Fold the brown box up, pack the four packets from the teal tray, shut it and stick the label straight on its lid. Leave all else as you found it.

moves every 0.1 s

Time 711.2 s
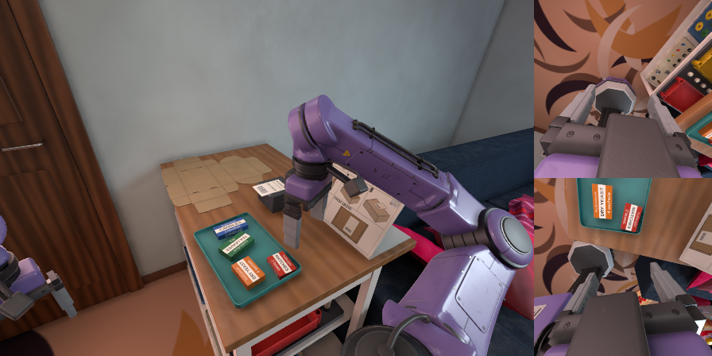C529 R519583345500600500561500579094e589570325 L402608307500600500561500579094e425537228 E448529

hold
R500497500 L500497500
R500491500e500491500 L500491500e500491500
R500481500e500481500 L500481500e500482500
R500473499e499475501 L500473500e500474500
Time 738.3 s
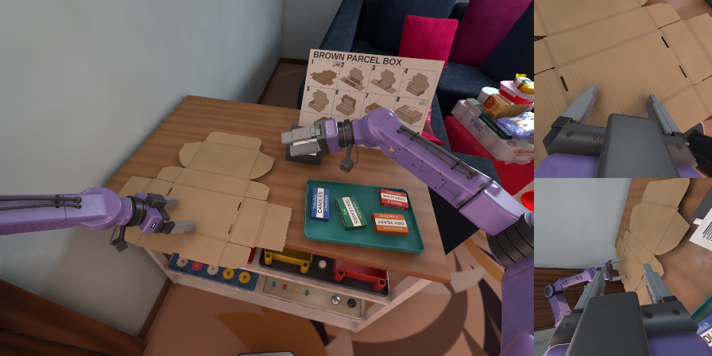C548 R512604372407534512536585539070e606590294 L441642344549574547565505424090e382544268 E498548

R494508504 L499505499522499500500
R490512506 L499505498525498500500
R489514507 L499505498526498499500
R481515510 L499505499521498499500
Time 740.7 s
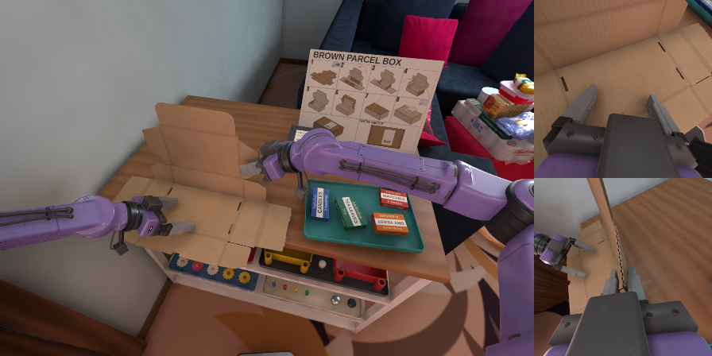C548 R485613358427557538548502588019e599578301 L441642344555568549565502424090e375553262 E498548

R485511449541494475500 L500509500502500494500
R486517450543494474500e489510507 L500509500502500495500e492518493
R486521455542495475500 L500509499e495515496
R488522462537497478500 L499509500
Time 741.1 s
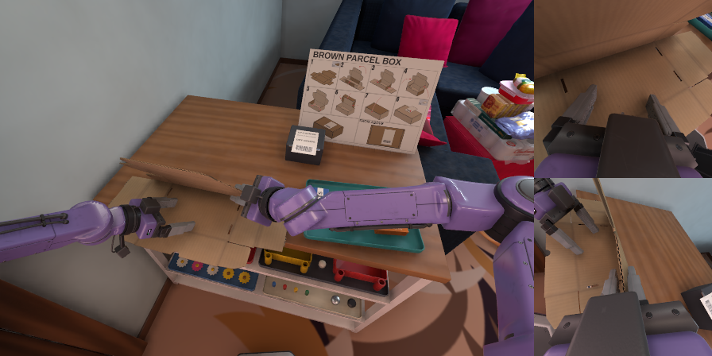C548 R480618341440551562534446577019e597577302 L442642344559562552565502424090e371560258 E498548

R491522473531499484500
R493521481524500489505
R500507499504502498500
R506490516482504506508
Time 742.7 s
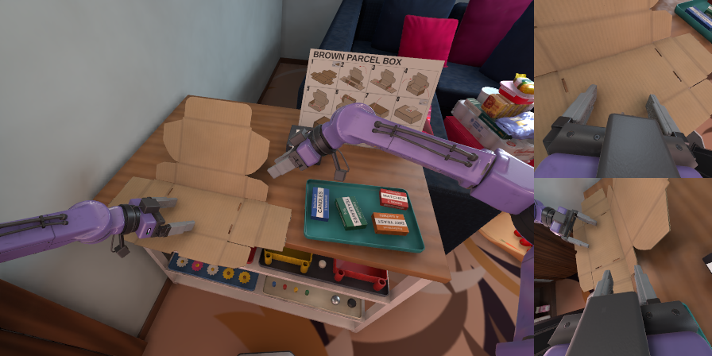C548 R504612358430571510537524590040e605572297 L442642344559562551565500424090e371561258 E498548

hold
hold
hold
R498502503
hold
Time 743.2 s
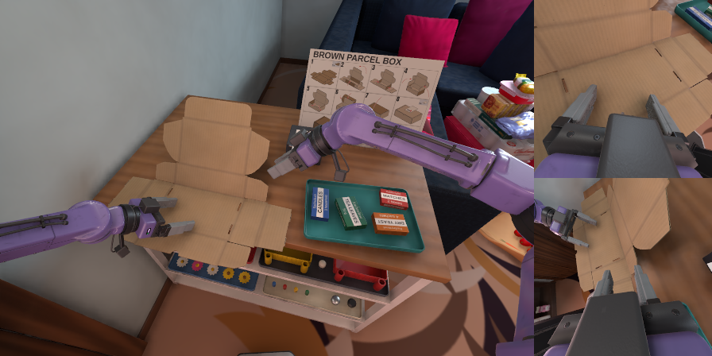C548 R504612358430571510537524590040e605572297 L441642344559562551565500424090e371561258 E498548

hold
hold
hold
R482514473506500491495 L500504499
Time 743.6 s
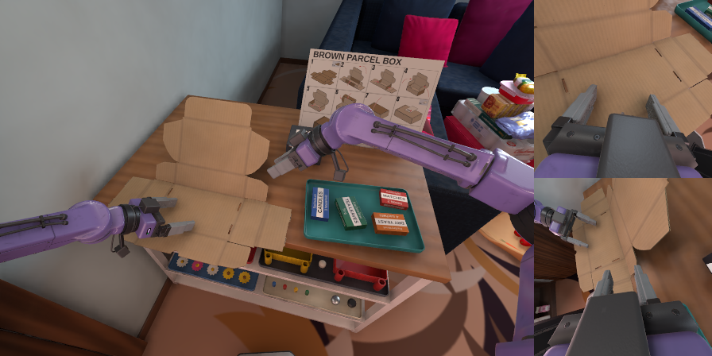C548 R504612359430571510537524590038e605572297 L441642344559562551565500424090e371561258 E498548

R465528445513501482481e491475504 L500501501499502501488
R450538421518501475500e475463512 L499500507499512502500
R448538416520501474488e452461522 L496500514499522502487
R449538417520501474500e425462529 L495500520499530502500
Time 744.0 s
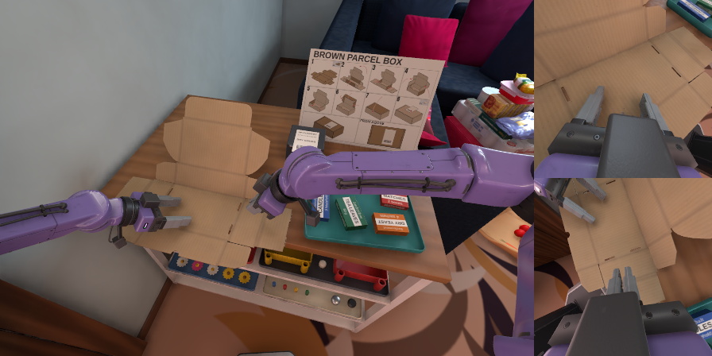C548 R488625332452584527540494591008e598562301 L441642346565564541552500415066e372563259 E498548

R451539422520501474492e397465528 L495500522500533501487
R452540429520501475500e375473519 L497500523500534500500
R453541436520501475500e363484503 L497500522500533500500
R455543453519501476500e368500487 L498500522500533500500
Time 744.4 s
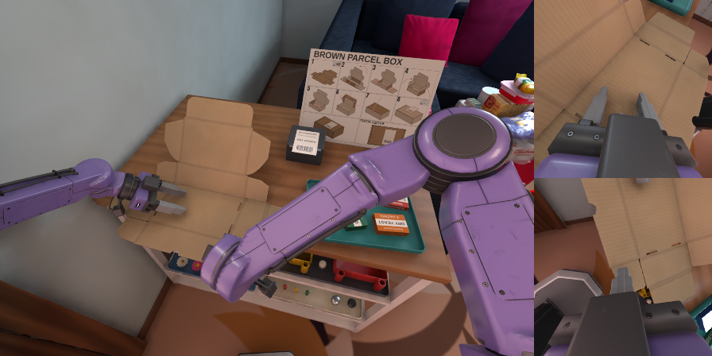C548 R472639308479585548534460585000e559552307 L440642354576564511515500401053e378568273 E498548

R458546473517501478500e388523479 L498500520500532501500
R463547504511501486500e434552490 L499502515500523507500
R468545529505500493500e478573504 L500505508501512514500
R481532533e503564510 L501508503502503519500
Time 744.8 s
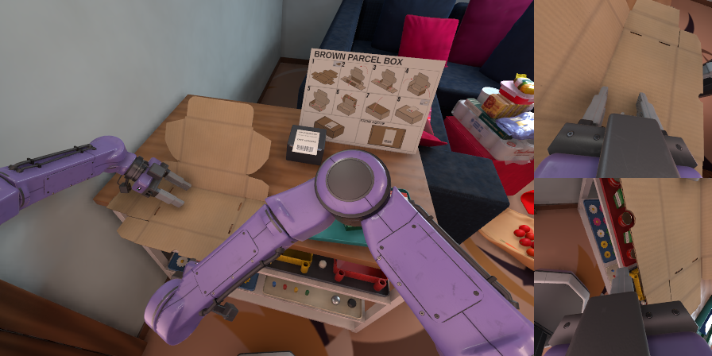C548 R460653308494581559527444579000e530565303 L440642359572569492489500401053e390570287 E498548

R492516520 L500512500502500520500
R498491505 L499512499501500514500
R498471499 L499512499500500508500
R499460501e510478503 L498511499
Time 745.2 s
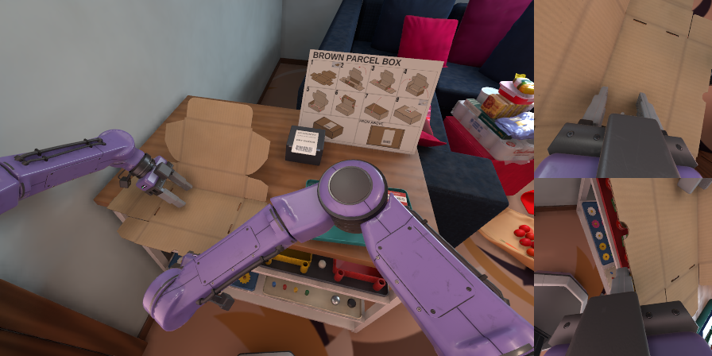C548 R457651312493580559526444579000e532572306 L439643360559581494489500401053e391565288 E498548

R500458505498500500500e515478504
R503462515497500500500e518483505
R505464523496501500500e520484505 L498511499500500501500
R506472529496501500500e519484504
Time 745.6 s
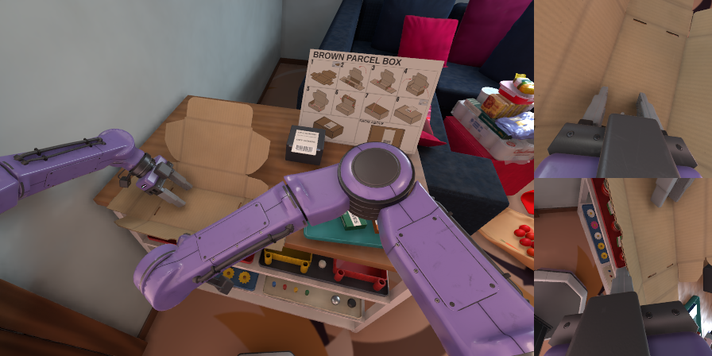C548 R459638316494583556526447581000e537565307 L439643360559581494489500401053e391565288 E498548

R506480532495500500500
R506488534495500499500
R507493535494500499500
R507499534494501499500
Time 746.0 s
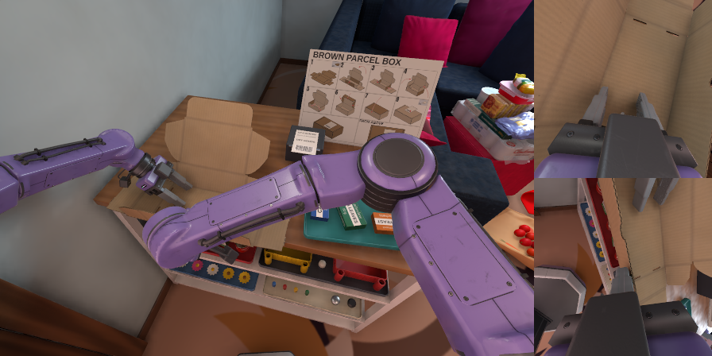C548 R461633326495586551526452584000e543562309 L439643360559581494489501401053e391565288 E498548

R507505532494501500500e514511505
R505509528494500500500e510513504
R504511524493500499500e509516504
R502504514492500499500
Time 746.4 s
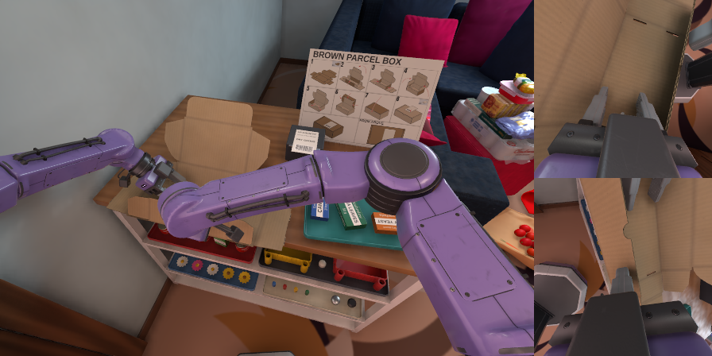C548 R463635334495590543525459588000e547566310 L439643360559581494489500401053e391565288 E498548

R499496502492500499500
R495491487494500500500
R492492475 L498511499
R490498464497500500500e488491496
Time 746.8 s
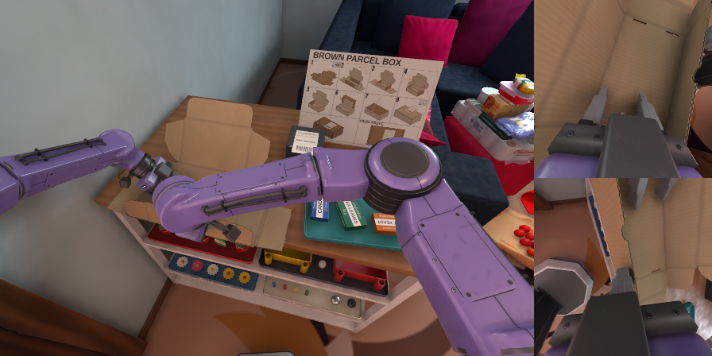C548 R461632328496593538526465590000e546565310 L439643360559581494489500401053e391565288 E498548

R489505460496500499500e486497496
R491507469
R494505484
hold
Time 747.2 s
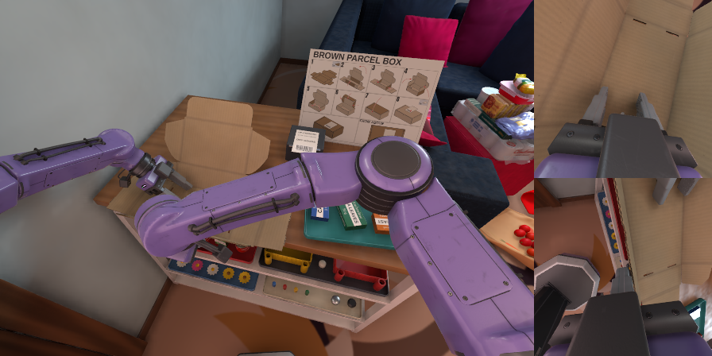C548 R459633318496594535525467591000e542564309 L439642360559581494489500401053e391565288 E498548

hold
hold
hold
R516506493495509508500
R532510484491519516500e547503509
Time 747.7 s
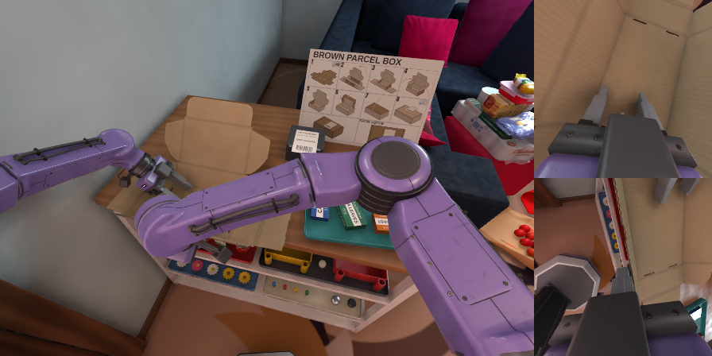C548 R460634317495594534527469591000e543564309 L440642360559581494489500401053e391565288 E498548

R546513479488527522500e569508510
R548513481487528523500e574513505
R548512488487529523500e578515498
R546509497487527522500e579519491
